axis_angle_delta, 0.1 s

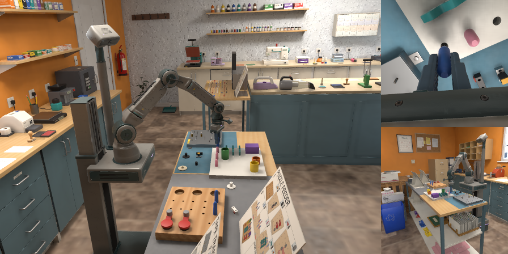R 567 249 79, 0 0 -100, -40 -92 0, 16. Base. Camera 592 -1513 814, -10 94 -34, 99 9 -4

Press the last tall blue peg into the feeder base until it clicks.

position: -0.1 -1.0 4.7; rotation: -0.33 0.94 -0.07 0.1; gripper: 0.6
base: 0.0 0.0 0.0
